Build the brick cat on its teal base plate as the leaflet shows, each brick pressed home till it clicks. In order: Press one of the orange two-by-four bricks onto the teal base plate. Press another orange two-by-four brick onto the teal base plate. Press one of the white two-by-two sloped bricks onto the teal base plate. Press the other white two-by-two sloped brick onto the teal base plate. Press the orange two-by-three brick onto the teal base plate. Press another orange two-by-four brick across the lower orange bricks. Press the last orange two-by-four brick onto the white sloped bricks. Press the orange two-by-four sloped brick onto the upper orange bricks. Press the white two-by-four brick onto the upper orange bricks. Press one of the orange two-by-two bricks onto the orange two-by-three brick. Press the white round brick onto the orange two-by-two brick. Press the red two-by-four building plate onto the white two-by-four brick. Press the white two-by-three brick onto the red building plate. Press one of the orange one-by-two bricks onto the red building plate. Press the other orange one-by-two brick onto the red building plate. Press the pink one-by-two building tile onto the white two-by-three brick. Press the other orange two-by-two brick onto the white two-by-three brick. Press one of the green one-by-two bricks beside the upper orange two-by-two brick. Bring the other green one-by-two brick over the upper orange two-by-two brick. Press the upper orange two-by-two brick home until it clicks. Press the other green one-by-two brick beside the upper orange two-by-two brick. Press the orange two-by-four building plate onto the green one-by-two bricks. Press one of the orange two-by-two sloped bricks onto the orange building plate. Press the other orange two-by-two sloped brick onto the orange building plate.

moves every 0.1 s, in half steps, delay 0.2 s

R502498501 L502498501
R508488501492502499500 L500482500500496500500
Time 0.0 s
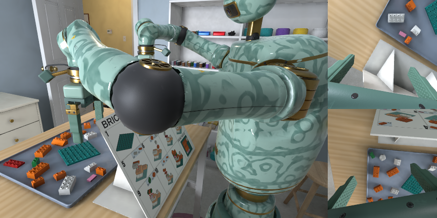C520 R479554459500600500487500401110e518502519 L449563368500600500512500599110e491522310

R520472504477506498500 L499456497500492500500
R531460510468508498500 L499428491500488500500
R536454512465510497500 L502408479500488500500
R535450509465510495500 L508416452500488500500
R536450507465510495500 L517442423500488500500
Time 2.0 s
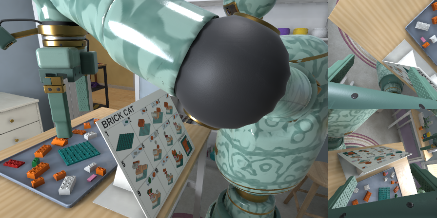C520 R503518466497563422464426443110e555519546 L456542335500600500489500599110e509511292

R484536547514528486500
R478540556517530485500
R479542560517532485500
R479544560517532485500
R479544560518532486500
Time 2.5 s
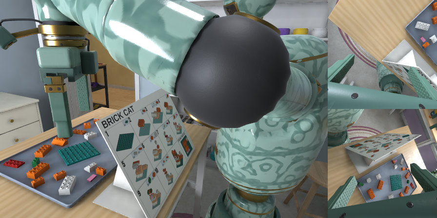C520 R500524475490570429448436444110e558521547 L456541335500600500490500599110e509511292

R479542560518530486500
R480542561517530485500
R480542561517532485500
R480542561517532485500
R481542559518530486500
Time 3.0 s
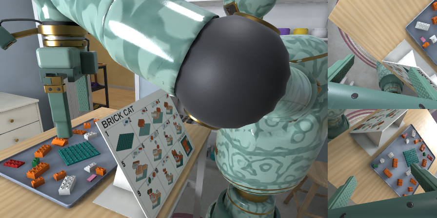C520 R494537493482582446423454456110e563523548 L456542335500600500490500599110e509511292

R480542561518530486500
R480542561517532485500e497498501
R483542560517532485500e496498500
R483542560518530486500e491498501
R483542560518530486500e487502499
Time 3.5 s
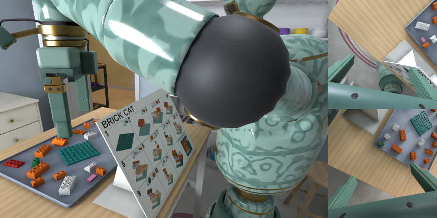C520 R489548509482591464408472475110e563524548 L456541335500600500489500599110e509511292

R480540561517532485500e485498501
R482540562517532485500
R483540560517530485500
R484542558518530486500
R483542560518530486500
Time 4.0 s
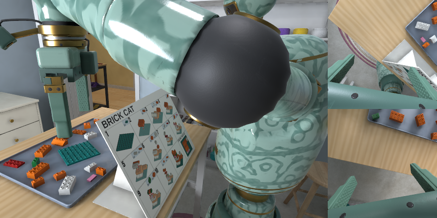C520 R485559524487597480401486496110e560524547 L456542335500600500489500599110e509511292

R484538558517530485500
R486536557516530487500
R491528539513524490500
R495512517
hold
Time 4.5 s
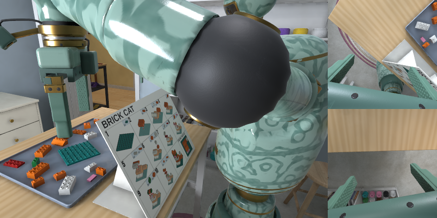C520 R481570541499600498403500525110e553524546 L456542335500600500490500599110e509511292

R500498500502500501500
hold
hold
B499499501
B497497505
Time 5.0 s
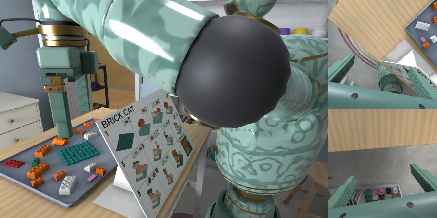C520 R480571542500600500404500528110e551524545 L456542335500600500490500599110e509511292

B494495510
B491492515
R503498499 B489489520
B486486525
B483484529
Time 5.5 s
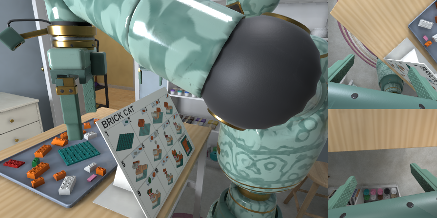C520 R479571540500600500403500524110e550524546 L462542333501600500486500599110e515511292

B480481534
B477478539
B475476543
B473473547
B471471551
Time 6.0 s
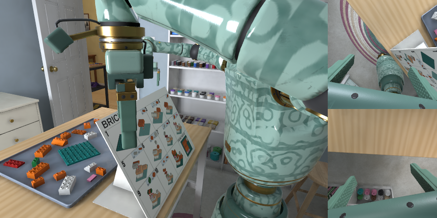C520 R475571536500600500401500514110e545524550 L480542328501600500476500597110e538511293

B468469555
B466467558
B465465561
B464463563
B463462566
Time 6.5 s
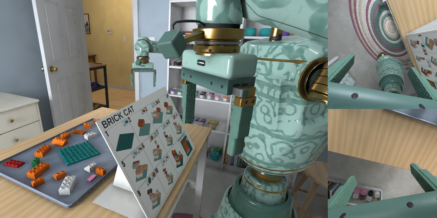C520 R469571526500600500400500493110e535524554 L518542324500600500456500590110e578511300

B461461568
B460459570
B459458572
B459457573
B459457574
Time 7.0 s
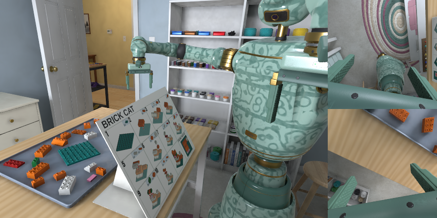C520 R465571513500600500405500468110e523524556 L562542329500600500435500576110e625511321

B458457575
B458457575
B458457574
B459457573
B459458572
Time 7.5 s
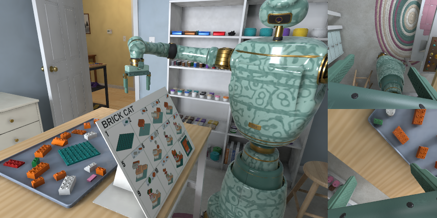C520 R464571498500600500417500444110e508524555 L607541347500600500417500556110e670511356

B460459571
B460460570
B461460568
B463462566
B465464563
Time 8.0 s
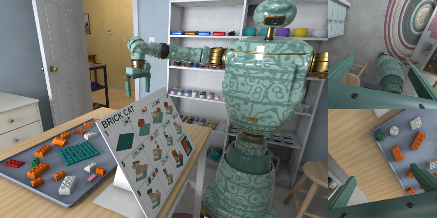C520 R467571486500600500433500426110e494524551 L641542373500600500406500535110e703511401

B466466560
B467467557
B469469554
B471471550
B473474546
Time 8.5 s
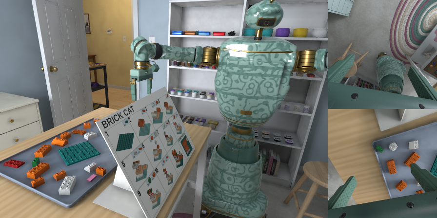C520 R472571474500600500453500412110e484524544 L669542407500600500401500511110e721511445

B476477542
B479479537
B481481533
B483484528
B486487523
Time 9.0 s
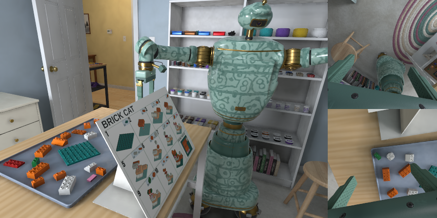C520 R477571467500600500467500406110e478524538 L682542431500600500400500495110e728511479

B489490518
B492493514
B495495509
hold
B499498501
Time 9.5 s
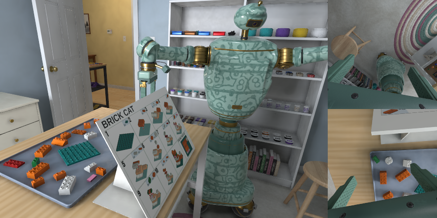C520 R480571464500600500474500404110e475524535 L686541443500600500401500488110e729511496

B497496501
B495493502
B493490503
B492487504
B490483506
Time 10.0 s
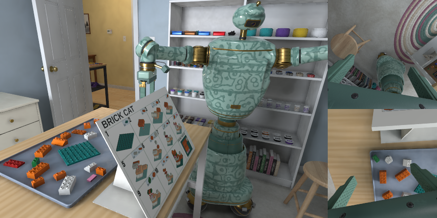C520 R479571465500600500475500403110e473524535 L685542446500600500401500487110e727511499

B488480507
B486477507
B484475508
B482472509
B481469510
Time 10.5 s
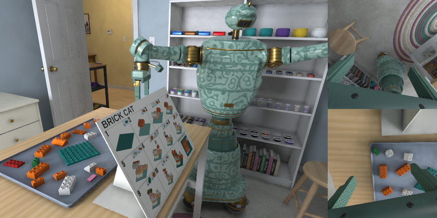C520 R471571469500600500477500403110e465524539 L679542455500600500401500485110e720511508

B479466511
B478464512
B477463513
B475461513
B474458513
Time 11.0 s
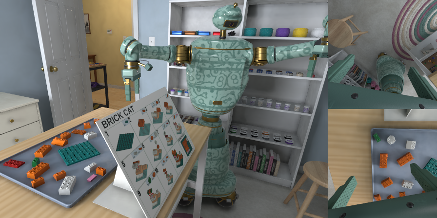C520 R461571475500600500480500402110e451524545 L668542468500600500402500481110e707511524

B473456514
B472455515
B472455515
B471454515
B471452516
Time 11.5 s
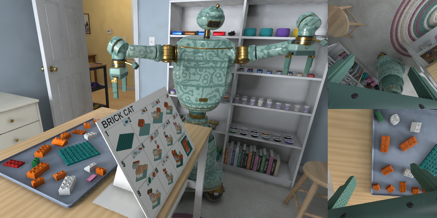C520 R443571484500600500486500401110e432524553 L651542488500600500403500476110e688511545

B470451516
B470451516
B470451516
B470451516
B470451516
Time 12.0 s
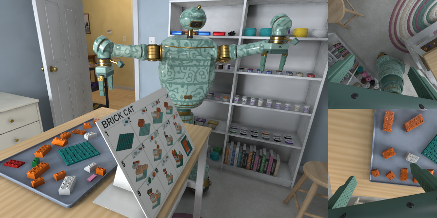C520 R425571492500600500492500400110e409524560 L632541509500600500405500470110e666511567

B470452516
B471453515
B471454515
B472454515
B473455515
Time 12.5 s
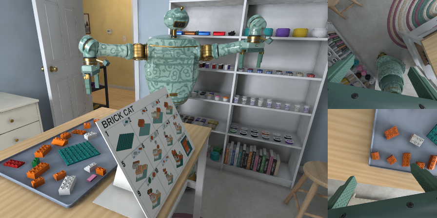C520 R407571498500600500497500400110e386524566 L613541526500600500406500465110e642511588

B473457514
B474459513
B476461513
B477463512
R500500500 B478465511
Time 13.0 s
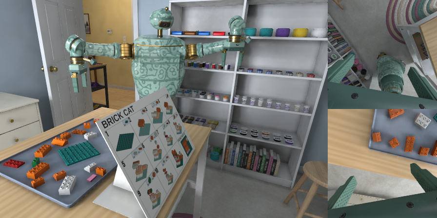C520 R388571504500600500503500400110e365524570 L592541544500600500408500460110e619511605

B479467511
B481469510
B483472509
B485475508
B486478507
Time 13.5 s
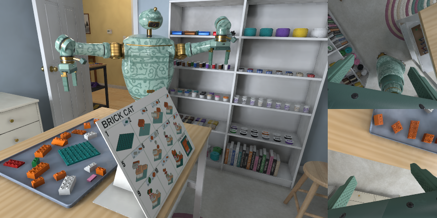C520 R374571508500600500507500400110e348524573 L577541555500600500410500456110e601511619

B488481507
B490484506
B491487504
B493490503
B496493502
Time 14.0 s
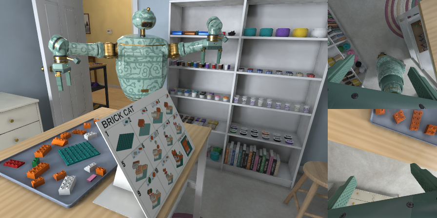C520 R366571509500600500509500400110e338524574 L567541562500600500411500454110e589511626

B498496501
B499498502
B498496505
B496493509
B494489514
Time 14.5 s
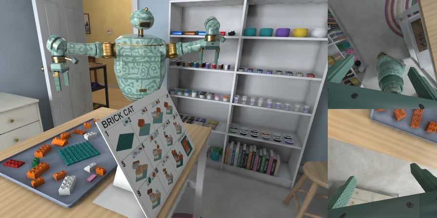C520 R364571510500600500510500400110e334524574 L565542563500600501411500454110e586511629

B493484519
B491480525
B489477530
B487473534
B486469538
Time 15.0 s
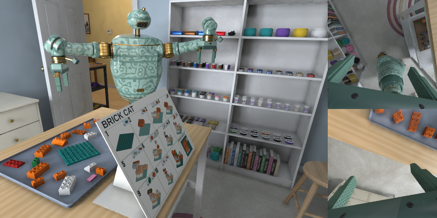C520 R366571506500600500517500401110e332524569 L563542573500600501415500447110e580511638

B484466542
B483463546
B482460550
B481457553
B480455555
